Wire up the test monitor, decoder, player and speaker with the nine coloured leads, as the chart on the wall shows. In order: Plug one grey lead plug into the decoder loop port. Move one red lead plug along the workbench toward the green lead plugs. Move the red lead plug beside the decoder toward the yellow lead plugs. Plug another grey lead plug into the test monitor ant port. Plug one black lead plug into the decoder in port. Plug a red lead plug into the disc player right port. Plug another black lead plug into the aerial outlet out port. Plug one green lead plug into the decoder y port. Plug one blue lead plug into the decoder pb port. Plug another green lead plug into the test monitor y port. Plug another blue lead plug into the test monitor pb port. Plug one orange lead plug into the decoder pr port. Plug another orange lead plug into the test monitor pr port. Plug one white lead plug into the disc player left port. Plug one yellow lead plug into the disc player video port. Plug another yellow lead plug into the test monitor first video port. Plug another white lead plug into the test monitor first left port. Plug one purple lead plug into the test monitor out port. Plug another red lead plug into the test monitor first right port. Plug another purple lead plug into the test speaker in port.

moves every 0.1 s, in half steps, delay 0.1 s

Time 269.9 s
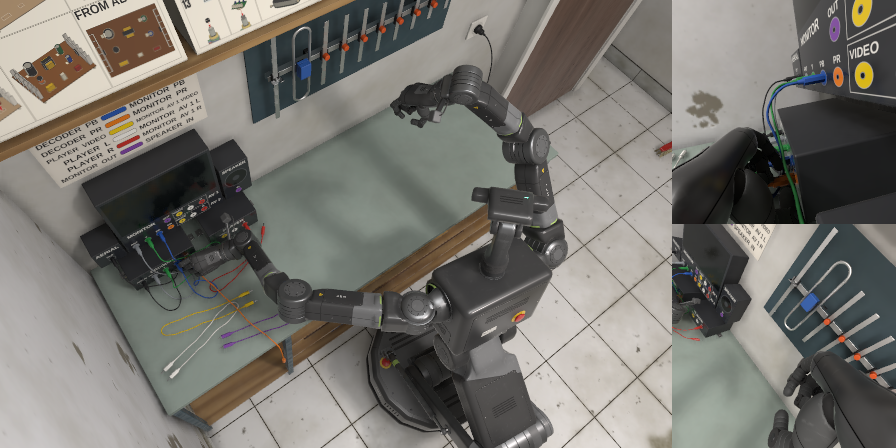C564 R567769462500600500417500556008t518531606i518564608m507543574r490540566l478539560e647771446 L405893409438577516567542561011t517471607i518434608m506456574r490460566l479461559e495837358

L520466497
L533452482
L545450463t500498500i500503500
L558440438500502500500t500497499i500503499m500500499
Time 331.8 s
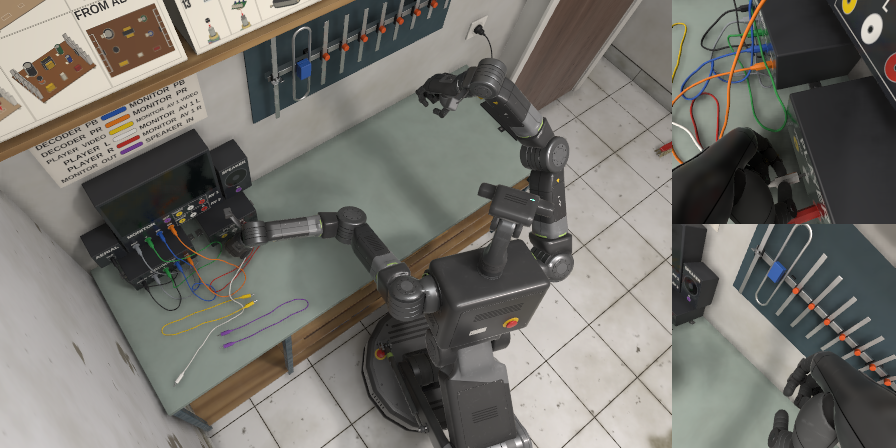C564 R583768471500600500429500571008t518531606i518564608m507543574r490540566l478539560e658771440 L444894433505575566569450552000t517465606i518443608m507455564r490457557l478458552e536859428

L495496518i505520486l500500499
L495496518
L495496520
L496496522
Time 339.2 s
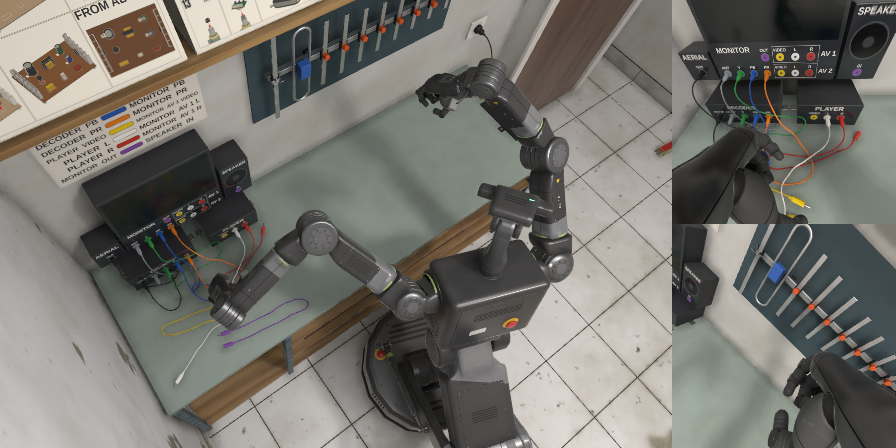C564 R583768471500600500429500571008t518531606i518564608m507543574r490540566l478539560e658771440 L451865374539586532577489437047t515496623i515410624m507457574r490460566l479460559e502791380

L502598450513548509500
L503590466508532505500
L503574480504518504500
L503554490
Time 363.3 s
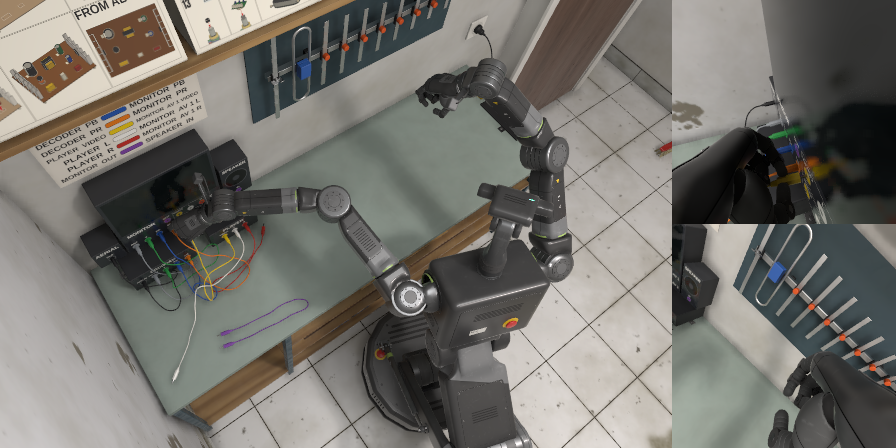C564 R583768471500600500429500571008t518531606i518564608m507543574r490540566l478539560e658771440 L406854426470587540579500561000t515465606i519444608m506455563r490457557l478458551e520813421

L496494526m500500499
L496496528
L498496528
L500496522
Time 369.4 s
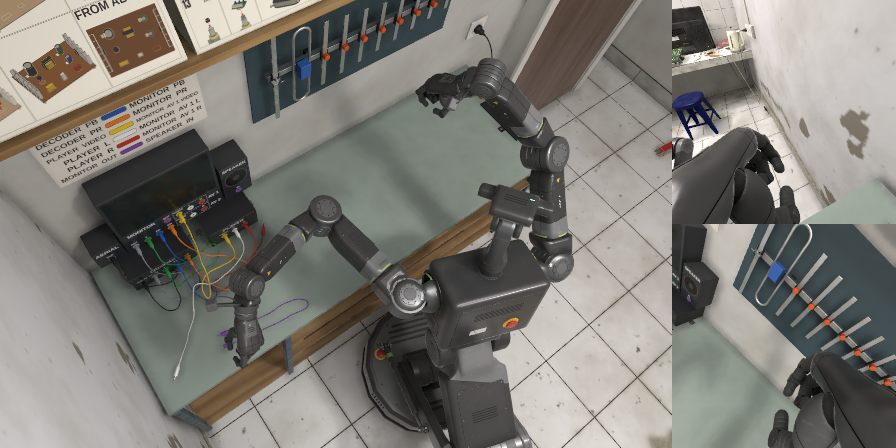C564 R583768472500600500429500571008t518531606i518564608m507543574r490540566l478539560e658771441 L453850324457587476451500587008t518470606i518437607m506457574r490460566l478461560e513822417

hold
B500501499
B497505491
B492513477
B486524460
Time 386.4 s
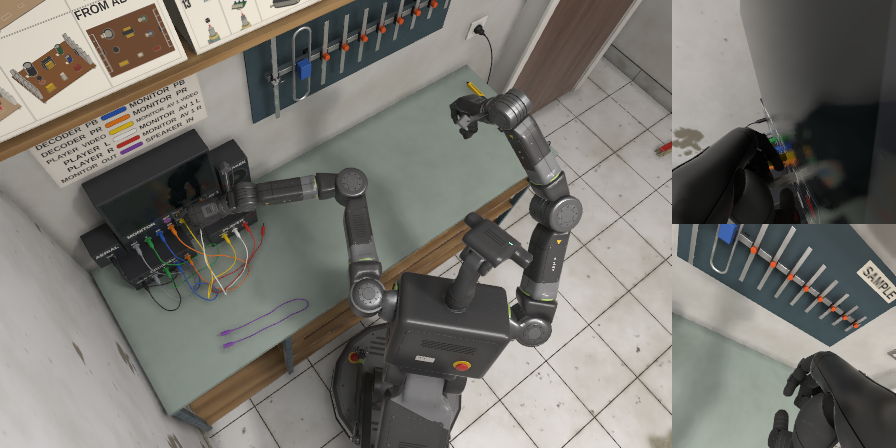C564 R601768457500600500464500593008t518531606i518564608m507543574r490540566l478539560e657771398 L412854434454584529581526553012t517472607i517434608m507456573r490460565l479461559e533821440

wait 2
L508482495
L514466493
L525456482
L534456467e526466496
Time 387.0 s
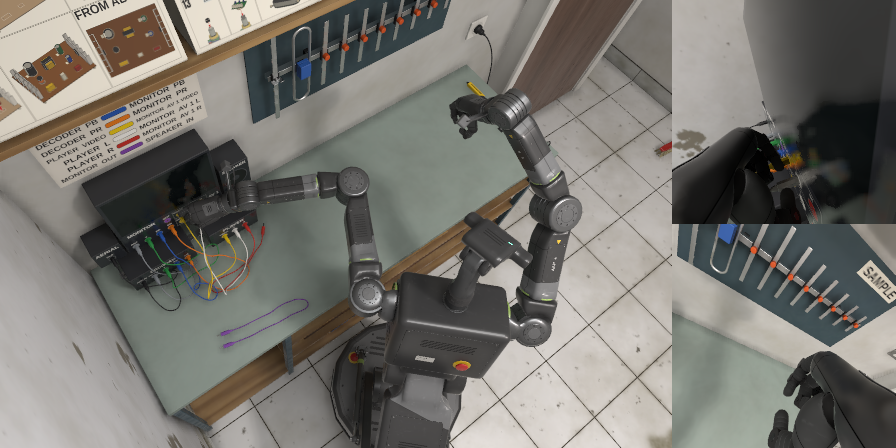C564 R601768457500600500464500593008t518531606i518564608m507543574r490540566l478539560e657771398 L414850433454584529581526553012t517472607i517434608m507456574r490460566l479461559e534820440

L548458442500496500500e538460495
L558460417502490498500t500503500i500498500
L563476397502476496500t499508501i499492499
L560490385504462494500t498512502i498487501
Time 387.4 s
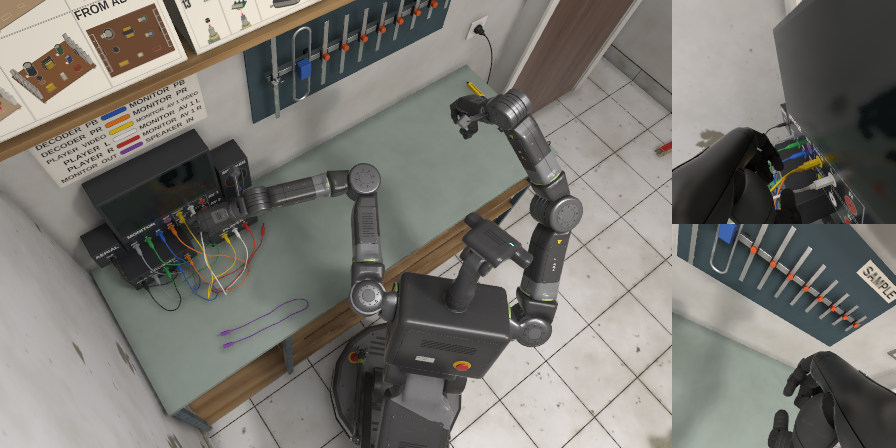C564 R601768457500600500464500593008t518531606i518564608m507543574r490540566l478539560e657771398 L423843421453584528578525557014t517474607i517433608m507456574r490460566l479461559e541812439

L555508378506450494500t497515509i498484510
L551518372510440493500t498515514i498484516e501540508
L547524374510436493500t500510513e484544507
L545528372510434493500
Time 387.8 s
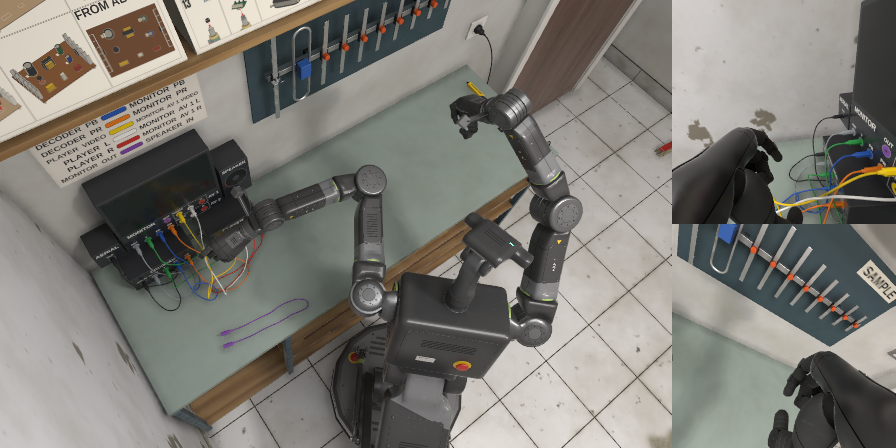C564 R601768457500600500464500593008t518531606i518564608m507543574r490540566l478539560e656771398 L434845398449585516556519581043t515492619i514412621m507456574r490460566l479461559e545815439

L545536374510436493500
L545542378512438495500t500501500
L543552382512440497500t500502500e448544500
L542560385510440499500e442540496
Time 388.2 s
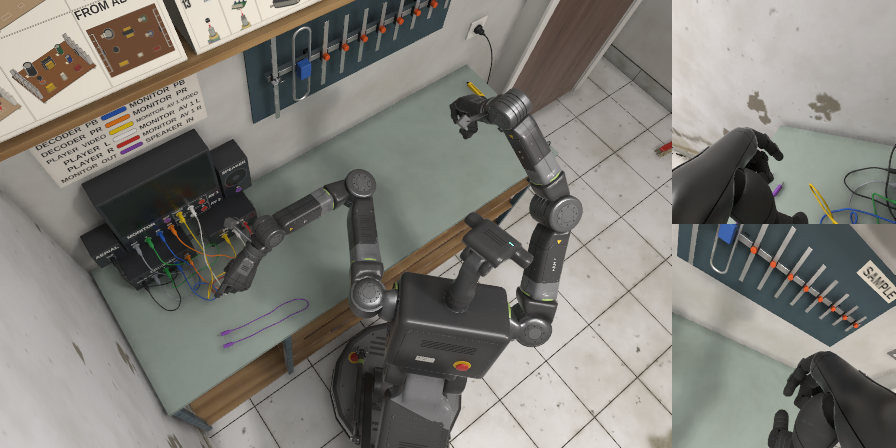C564 R601768457500600500464500593008t518531606i518564608m507543574r490540566l478539560e656771398 L442852374449586501518510598046t515494623i514411624m507456574r490460566l479461559e538824440

L540570391510444499500e437540493
L539578397510448499500e435542489
L535584407508454501500e439542484
L528588422506460502500e445540484
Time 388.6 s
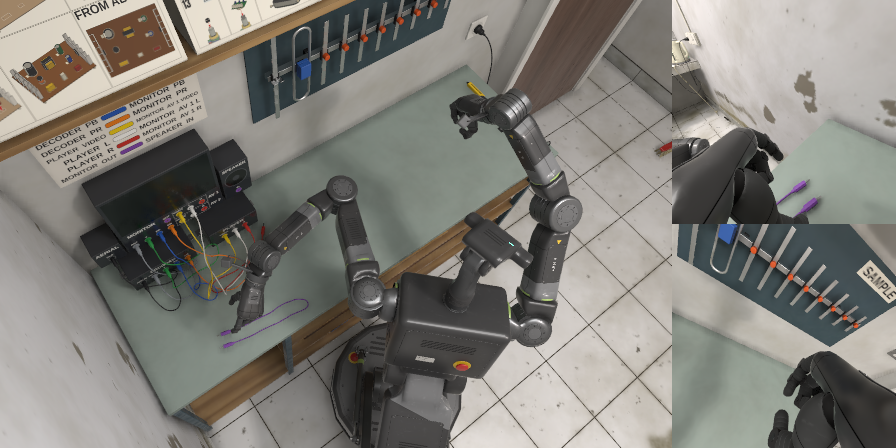C564 R601768457500600500464500593008t518531606i518564608m507543574r490540566l478539560e656771398 L449867353451587488482503598048t516496623i514411624m507456574r490460566l479461559e526832439

L524588440504470502500
L517582461504480500500
L510568475502488500500
L505552488502494500500
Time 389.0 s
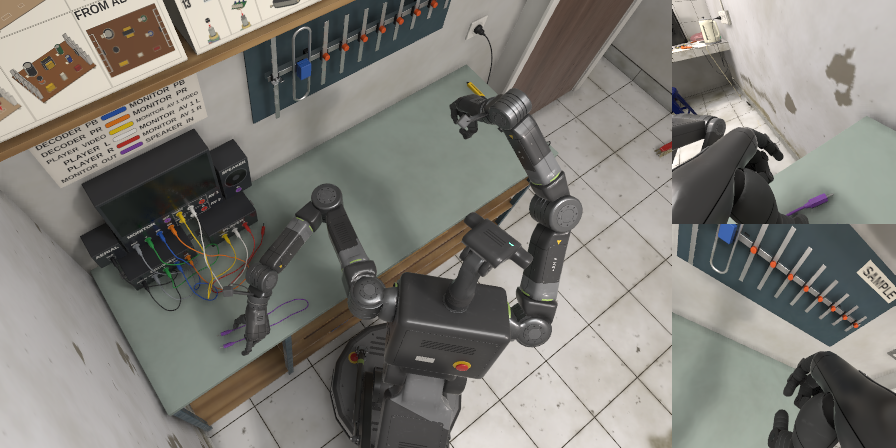C564 R601768457500600500464500593008t518531606i518564608m507543574r490540566l478539560e657771398 L453884342453587482464500593048t516496623i514411624m507456574r490460566l479461559e517839436

L502526494
L502508498
hold
hold
L485502491492500497500
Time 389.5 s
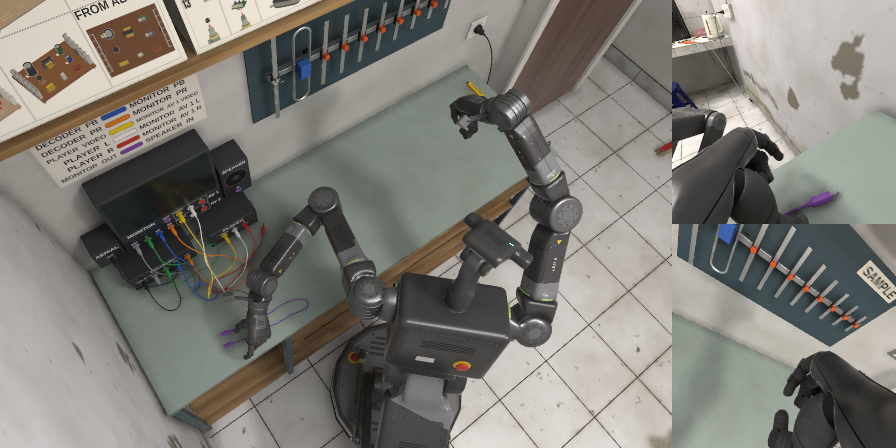C564 R601768457500600500464500593008t518531606i518564608m507543574r490540566l478539560e657771398 L454889341453586481463500593048t516496623i514411624m507456574r490460566l479461559e516842435

L467506484483500493500
L458512479479500492500
L462516481481500491500
L475520486488500495500
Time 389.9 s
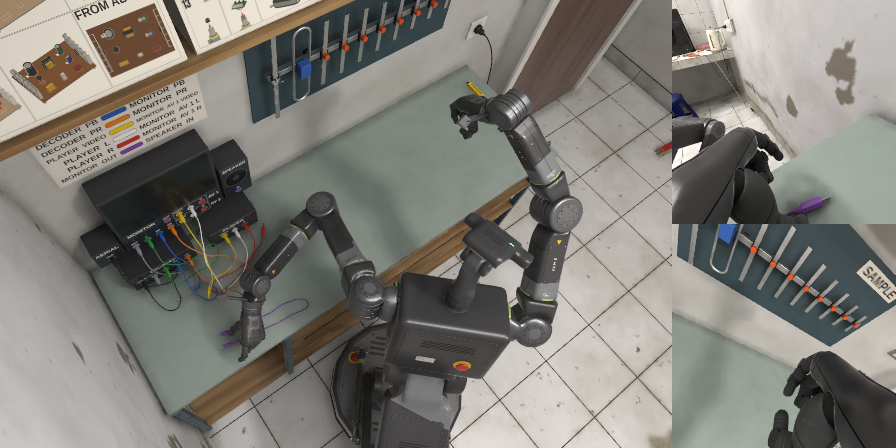C564 R601768457500600500464500593008t518531606i518564608m507543574r490540566l478539560e657771398 L449891339457586474463509592048t516496623i514411624m507456574r490460566l479461559e513849433

L490522497
L495516510
L492508523e510504503
L488500527e510500503
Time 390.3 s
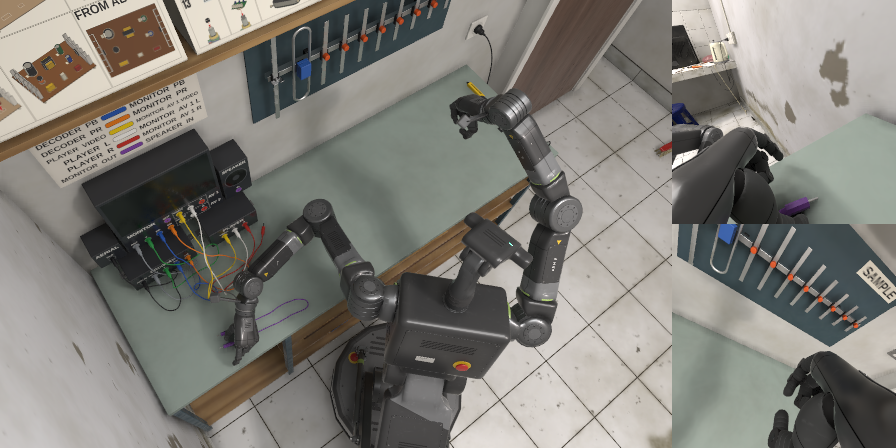C564 R601768457500600500464500593008t518531606i518564608m507543574r490540566l478539560e657771398 L445895338459586469463515592048t516496623i514411624m507456574r490460566l479461559e512855431

L490498527t500499498i501503496e510500503
L495500516502500500500t500494493i501509488
L498502506504500502500t500488484i501511484
L500504498506500504500t500488486i501510489
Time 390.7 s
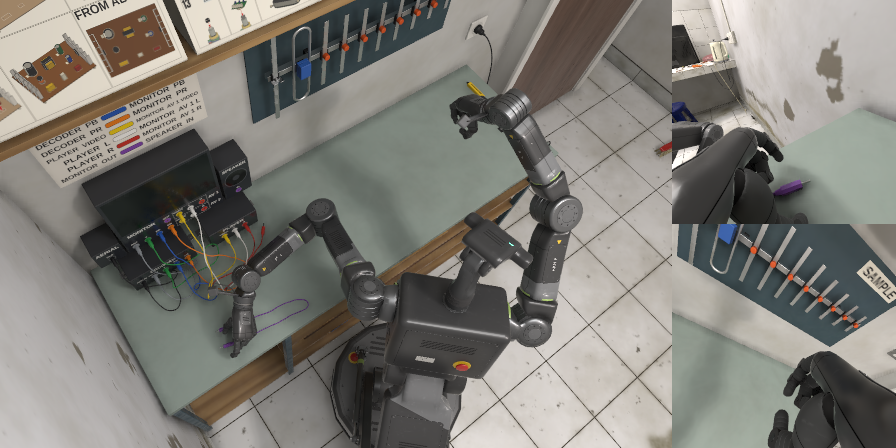C564 R601768457500600500464500593008t518531606i518564608m507543574r490540566l478539560e657771398 L443895343459586469463515592043t516494621i515416619m507456574r490460566l479461559e514855432

L502504496506500504500t500490490i501510495
L502504496506500504500t501491497i501509499
L502504496506500502500t502489499i501508500
L502504496508500501500
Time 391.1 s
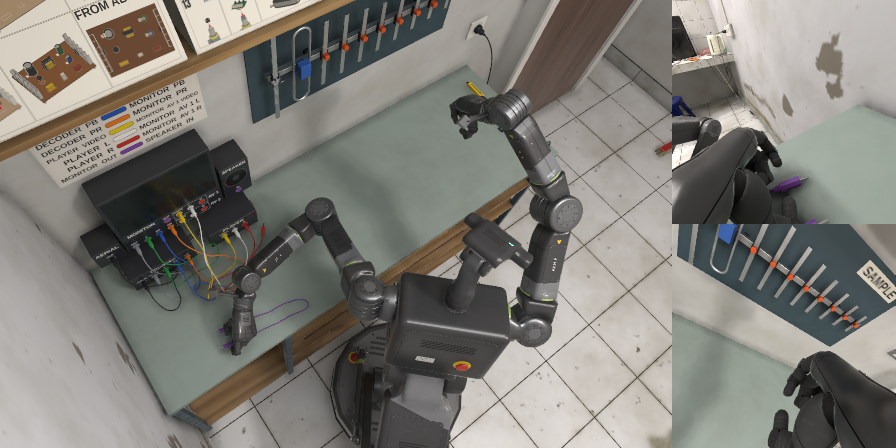C564 R601768457500600500464500593008t518531606i518564608m507543574r490540566l478539560e657771398 L443897343457586472463511592022t516479606i517430608m507456574r490460566l479461559e513853432

L502504498508500501500t501494500i501505500
L502504498506500504500t499505500i500503499
L504502496506500504500t499502499i501506498m500500498r500500498l500499499
L504502496506500504500t500500499i500501500m500500501r501500500l500500501
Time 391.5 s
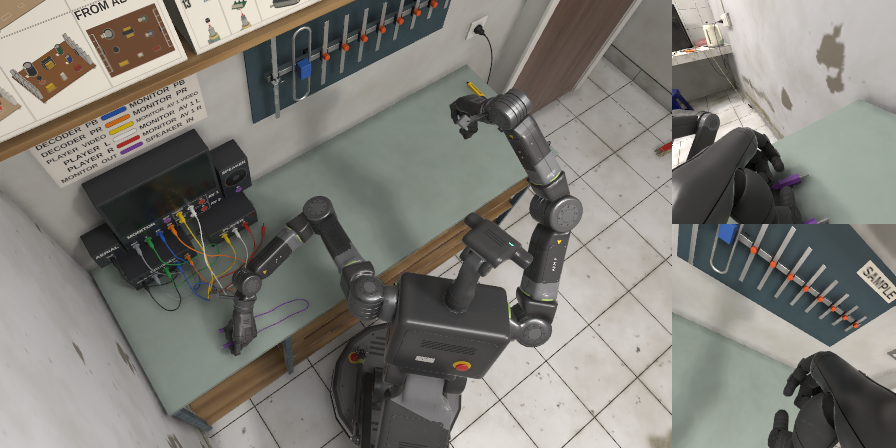C564 R601768457500600500464500593008t518531606i518564608m507543574r490540566l478539560e657771398 L443898343456587476463506593011t517472607i518436608m507456574r490460566l479461559e512851432

L502504498506500504500t501497500r500500501l500500501
L500504498506500502500r500500501
L502504498506500502500t500498499i500503499m500500499r500500499l500500499
L502506498t500498500i500499500m499500500r500500499l501500500
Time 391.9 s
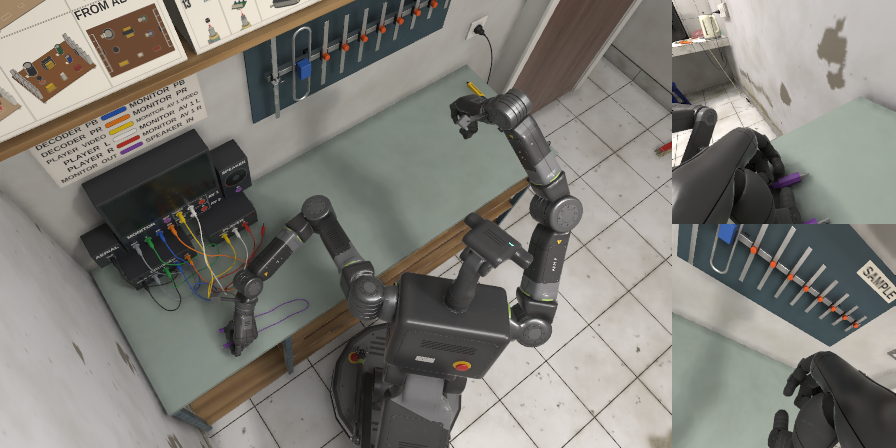C564 R601768457500600500464500593008t518531606i518564608m507543574r490540566l478539560e657771398 L443899343454587480462502593010t518471606i518437608m507456574r490460566l478461560e511849432

L502510498i500499500r499500500
L502510498m500500501r500500501
L502508498
hold
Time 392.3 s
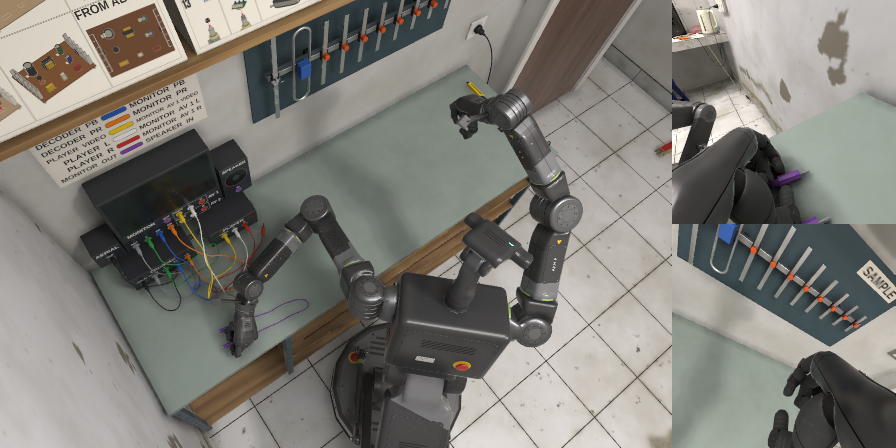C564 R601768457500600500464500593008t518531606i518564608m507543574r490540566l478539560e657771398 L443901343454587481462500593008t518469606i518437607m506456574r490460566l479461560e510849432

L502502498
Lt500498500i500502500
Lt499495500i500504500
hold
